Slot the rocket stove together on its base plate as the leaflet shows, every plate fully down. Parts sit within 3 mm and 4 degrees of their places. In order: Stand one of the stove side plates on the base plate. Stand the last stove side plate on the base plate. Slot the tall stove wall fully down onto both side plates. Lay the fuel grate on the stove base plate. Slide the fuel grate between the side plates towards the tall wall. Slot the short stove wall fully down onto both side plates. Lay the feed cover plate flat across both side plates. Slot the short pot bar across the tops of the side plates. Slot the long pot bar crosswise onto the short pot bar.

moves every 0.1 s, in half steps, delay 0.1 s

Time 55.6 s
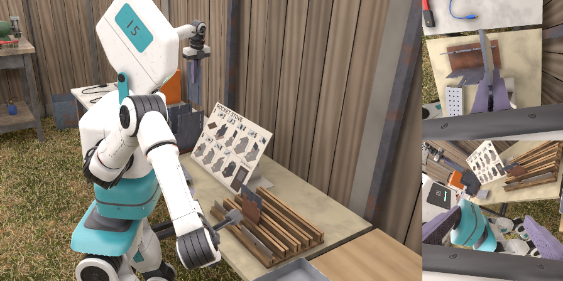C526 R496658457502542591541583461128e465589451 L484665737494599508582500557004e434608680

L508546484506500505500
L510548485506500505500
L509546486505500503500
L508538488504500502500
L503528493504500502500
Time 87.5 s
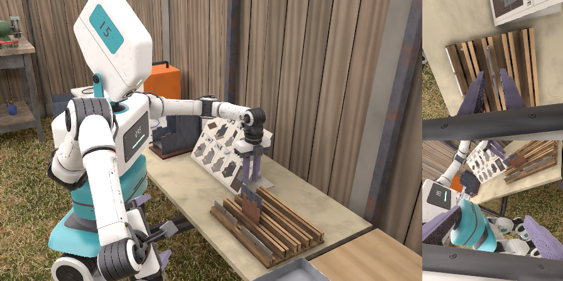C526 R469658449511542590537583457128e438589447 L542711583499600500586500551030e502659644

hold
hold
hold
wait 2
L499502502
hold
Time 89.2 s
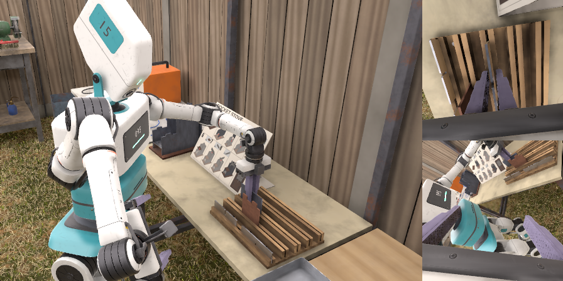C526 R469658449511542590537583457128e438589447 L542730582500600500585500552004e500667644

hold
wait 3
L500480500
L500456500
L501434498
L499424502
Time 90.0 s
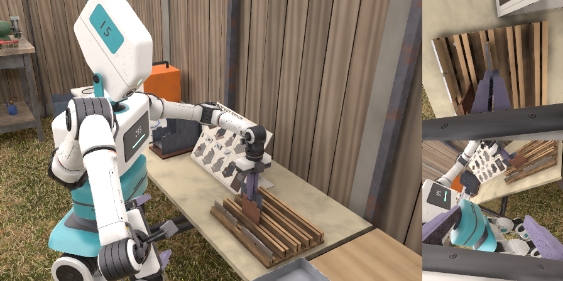C526 R469658449511542590537583457128e438589447 L542724582500600500585500552004e501664644

L488432521
L475448543500498500500
L462460566
L454464582500498500500
L449466589
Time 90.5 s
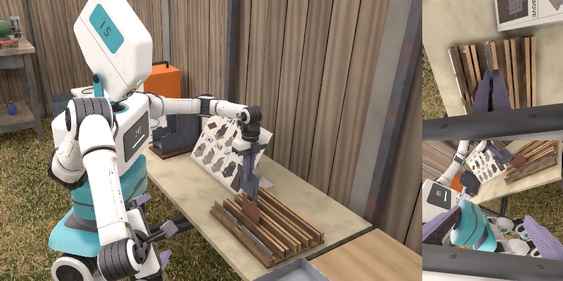C526 R469658449511542590537583457128e438589447 L536709593500600500585500553004e494658657

L446468590499498502500
L446470592501498503500
L447468592
L448468591
L448468591500498500500
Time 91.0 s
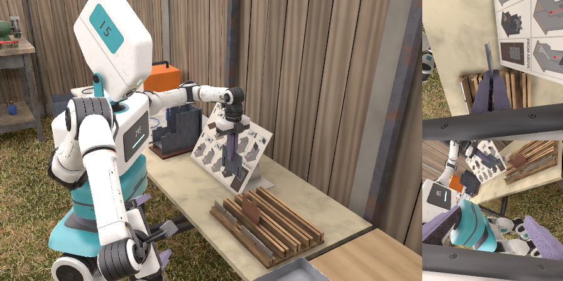C526 R469658449511542590537583457128e438589447 L521701618500600500584500554004e472650676

L448466591
L448466591
L446466590
L446466590
L448464591502498501500e404474510
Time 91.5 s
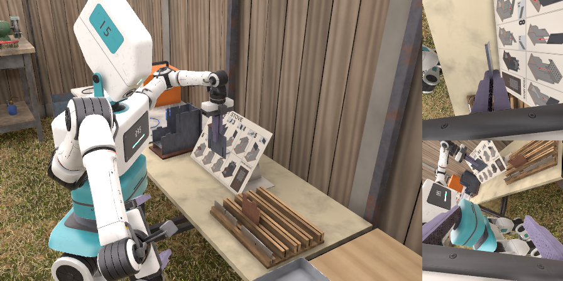C526 R469658449511542590537583457128e438589447 L507692643500600499583500555004e443639685

L448464591
L449466589
L449468589e415466488
L448466591e419450479
L448464591e426446474
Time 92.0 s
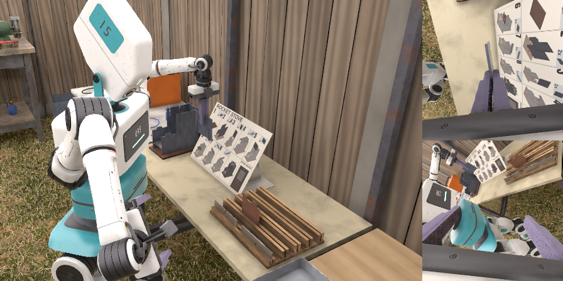C526 R469658450511542590537583457128e438589447 L492683667500600499583500556004e418630683

L448464591e440456474
L448468591e450476479
L448472591
L447476592
L445484593
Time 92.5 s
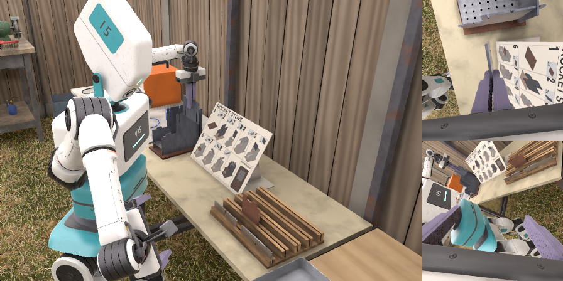C526 R469658449511542590537583457128e438589447 L478675692500600499583500556004e405624677

L445490593502498501500
L444496591
L445500587
L452502577
L463502560
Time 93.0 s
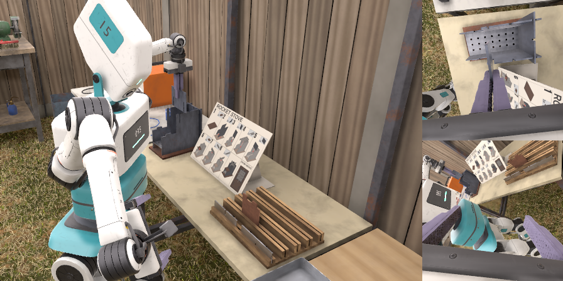C526 R469658450511542590537583457128e438589447 L462674717500600499582500557004e402625676

L480502533
L495500511
hold
hold
hold
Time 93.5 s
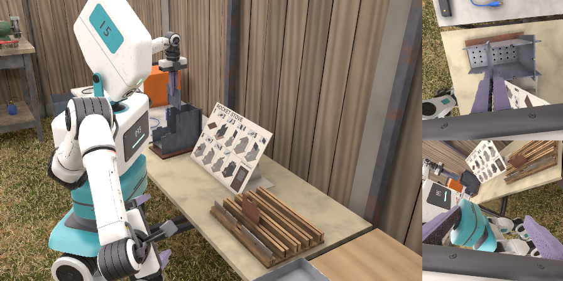C526 R469658449511542590537583457128e438589447 L458674723500600500582500557004e402625676

hold
L502496496
hold
hold
hold
L501510498
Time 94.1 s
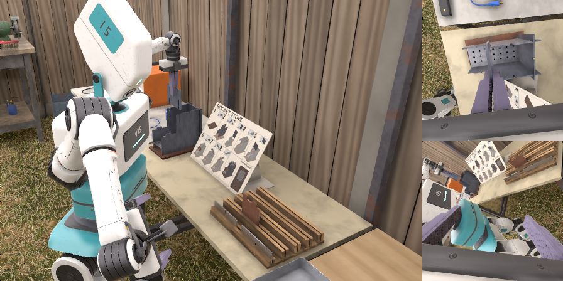C526 R469658450511542590537583457128e438589447 L459674723500600500582500557004e402625676

L501522498
L500524500
L500520500
L499518497e496516503
L498520499e496516503
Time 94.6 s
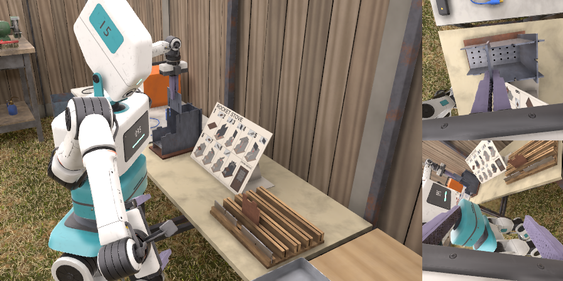C526 R469658450511542590537583457128e438589447 L459680723500600500582500557004e401628676

L500528500
L500536500
L501540498
L500538500
L500532500
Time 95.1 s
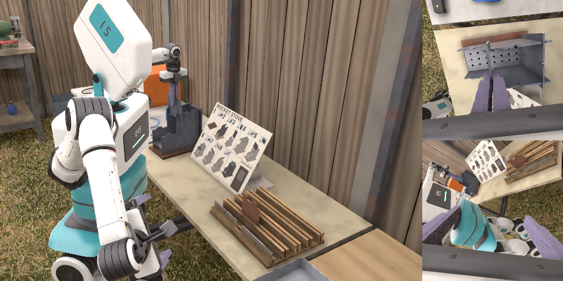C526 R469658450511542590537583457128e438589447 L459690723500600500582500557004e400631677

L498528499
L498532499
L500538500
L501538498
L501532498
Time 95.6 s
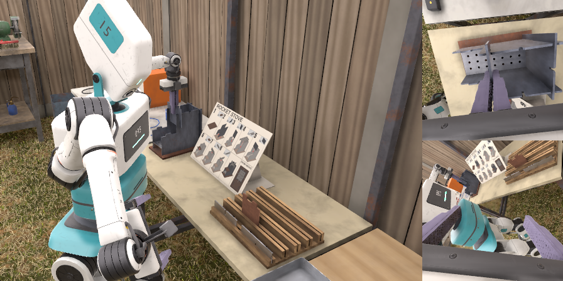C526 R469658450511542590537583457128e438589447 L459700723500600500582500557004e399634677

L500524500
L498516499e501512503
L500508500
hold
hold
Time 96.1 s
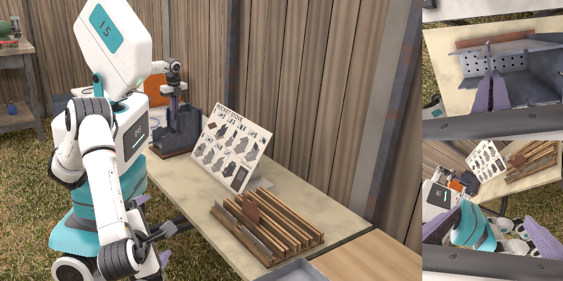C526 R469658449511542590537583457128e438589447 L459705723500600500582500557004e399635677

L500506500500500500512
L500504500
hold
L500502500
L500500500
L498494499
L498474499
L500454500
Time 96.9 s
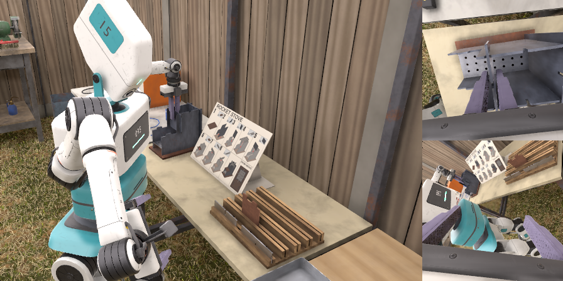C526 R469658449511542590537583457128e438589447 L459704723500600500582500557016e399635677

L500440500
L502436496497500501514
L511448481495504497500
L522466462491508496500e504500502
L536482438489508495500e503510504
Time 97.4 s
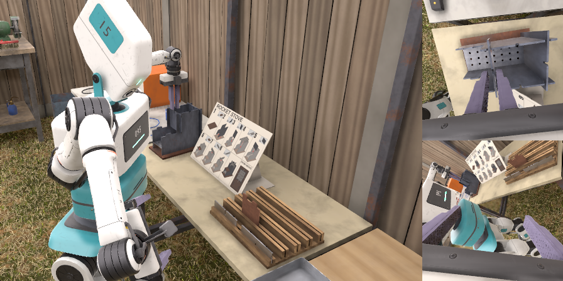C526 R469658449511542590537583457128e438589447 L460689720501600498584500555018e400631677

L550496418487506494500
L553504406486506493500
L554508404484506492500
L554510404484506492500
L553512403481506493500
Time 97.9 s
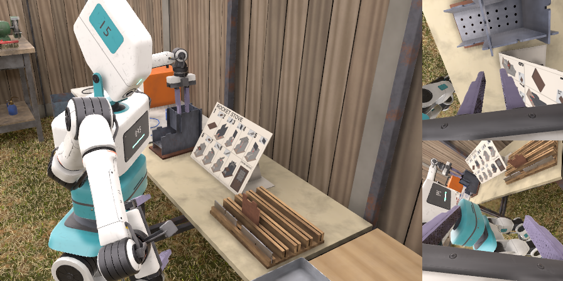C526 R469658449511542590537583457128e438589447 L474689696507599485587501550030e401633678

L553512403481506493500
L551512407482506491500e517522510
L545510419484506492500
L534508437487504494500
L518504467493502497500
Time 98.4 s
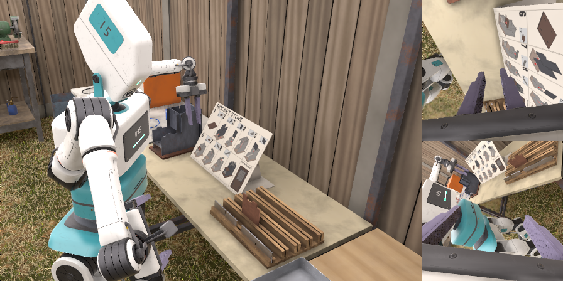C526 R469658449511542590537583457128e438589447 L488692672512595470590503544030e406637680

L505502489
hold
hold
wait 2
L499500502
hold
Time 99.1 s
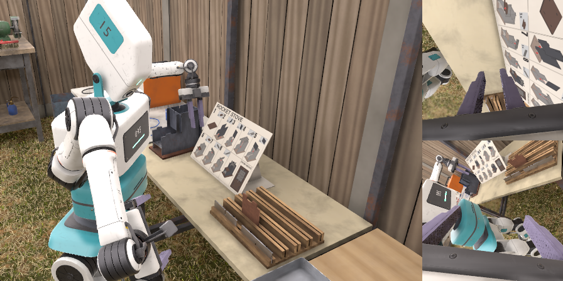C526 R469658449511542590537583457128e438589447 L489693670513594468590503544030e406637681

L499500502
hold
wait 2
B496500505
B484500518
B468499535
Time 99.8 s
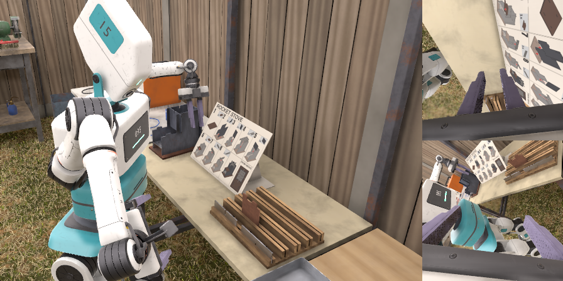C526 R470658450510542590537583458128e438589448 L487693671513594468589503545030e401637681

R494496504 L494498504 B455498549
R496498503 L492498503 B449497557
L497500501 B451498556
B458498548
R503500499 B471499533
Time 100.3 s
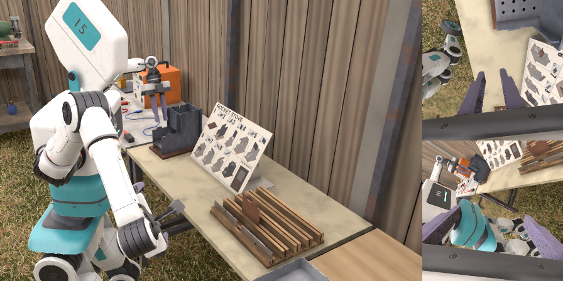C526 R463658467493542591545583466128e433589459 L437693687519594471579503561030e351637680

B487499515
R504502497 L508500497
hold
hold
hold
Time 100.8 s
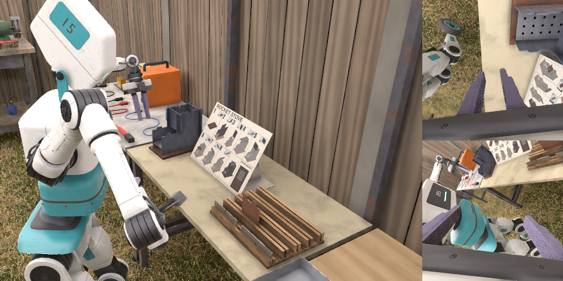C526 R462658470489542590546583467128e432589460 L428693689520594472577503564030e345637679

L497500501
hold
hold
hold
L519506478496500498500
L542512453494502495500
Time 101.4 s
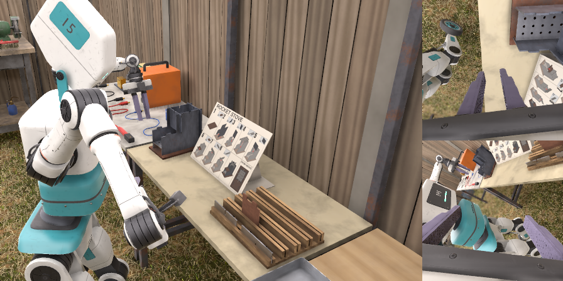C526 R462658470489542590546583467128e432589460 L428693688520594472576503564030e345637680

L559516437492502494500
L566518427491502491500
L568520422491502491500
L570520422491502491500
L570518422489502490500e544516523
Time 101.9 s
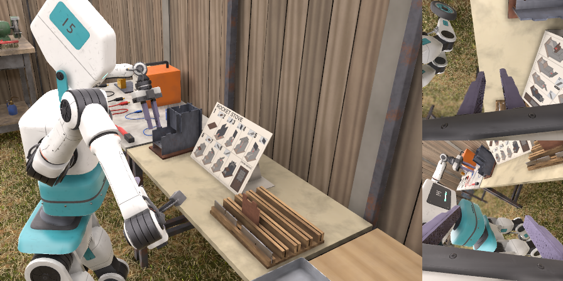C526 R462658470489542590546583467128e432589460 L445698670525590464578503562030e354639685

L570518422489502490500
L570518422489502490500
L570518422489502490500
L570518422489502490500
L570520422489502490500
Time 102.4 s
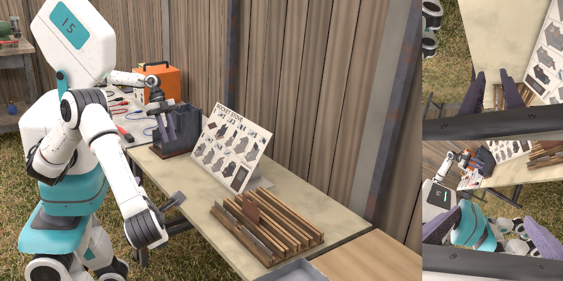C526 R462658470489542590546583467128e432589460 L464703648532583455580503560030e371642691

L570520422489502490500
L572518423489502490500
L572518423489502490500
L569518424489502490500
L569518424489502490500
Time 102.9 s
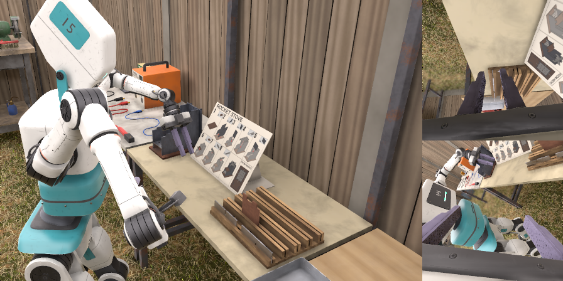C526 R462658470489542590546583467128e432589460 L483708627536576446581502558030e393646693

L570518422489502490500
L571520425489502490500
L571518425487502490500e582522477
L571518425487502490500
L571518425489502490500
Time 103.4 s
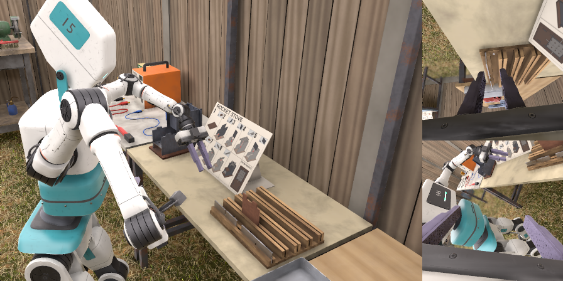C526 R462658470489542590546583467128e432589460 L503713605541566436583502555030e416653688

L571520425489502490500
L573518426489502490500
L570518427489502490500
L569516429489502490500
L560514440490500493500
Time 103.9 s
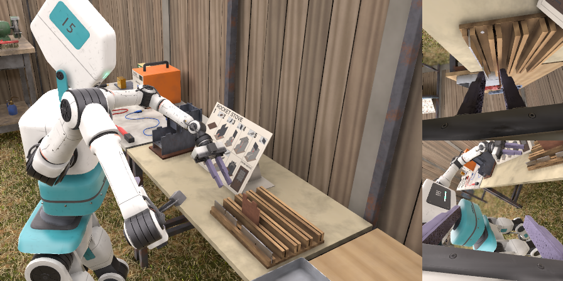C526 R462658470489542590546583467128e432589460 L522718584543555429585501553030e436664675

L546512453492500494500
L527508475
hold
hold
hold
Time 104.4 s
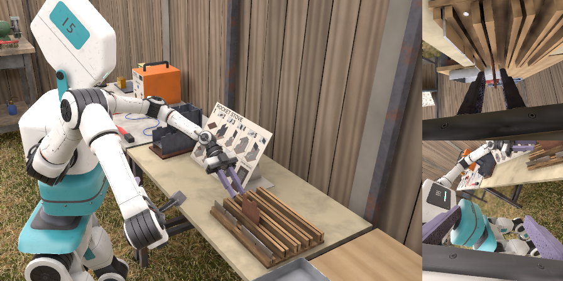C526 R462658470489542590546583467128e432589460 L530720576545550426585501552030e440669669

L509510486
L518520471
L522526464
L521524466501500498470
L517520473
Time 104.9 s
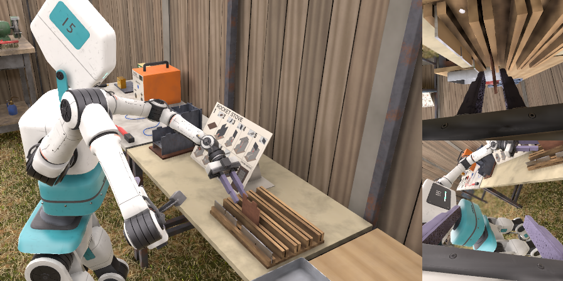C526 R462658470489542590546583467128e432589460 L533724571545550426585501552030e444672664

L511514481500498500500
L507508490
hold
hold
hold
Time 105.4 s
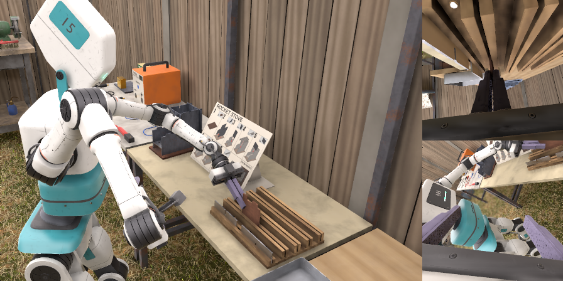C526 R462658470489542590546583467128e432589460 L536727566546550426585500553004e447674659

hold
L498480499
L498456499
L501430498e510452516
L500428500496500498500e505452518
L498442504489492495500e492474523
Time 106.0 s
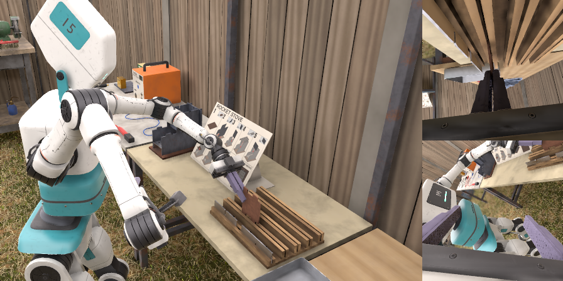C526 R462658470489542590546583467128e432589460 L536715566546550426585500553004e448665662

L492462512479484492500
L475472526474480490500
L456470541472478489500
L438470557472480489500
L424472566474484490500
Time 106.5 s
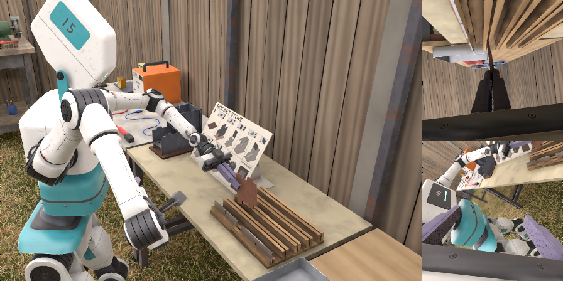C526 R462658470489542590546583468128e432589460 L527707575563529428574507567004e435663676

L420478571476486491500e394526560
L420480571477486492500e400502552
L419482568477486493500e411484542
L419486572476486495500
L419492572475486497500
